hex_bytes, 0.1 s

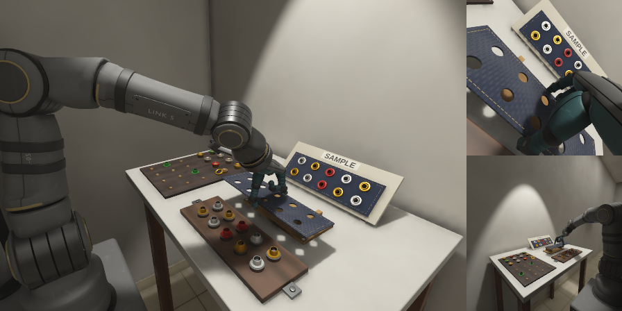R 80 303 493, 1 100 0, 82 -1 58, 52, tips 13 -2 103, 13 89 104, 6 37 57. Base. Camera 359, 0 38 93, 100 0 0

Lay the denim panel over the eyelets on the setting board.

7FB7237FB80080080088F800800800800800800800800800800800800
